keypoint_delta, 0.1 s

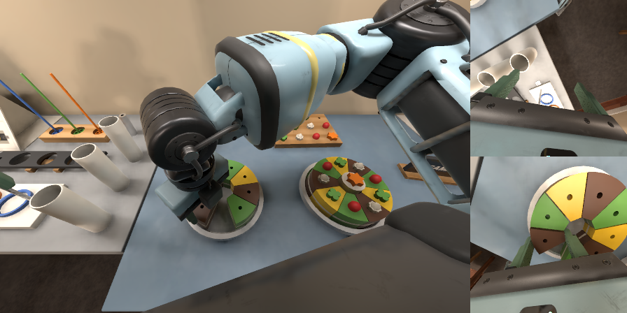R -64 322 135, -1 100 0, 64 1 77, 59. L -363 188 68, 1 100 -1, -62 0 -79, 110. Base. Head -16 50. Camera 382, 0 77 64, 100 0 0

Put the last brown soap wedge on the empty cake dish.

R500504500504501505496501496 L500500500
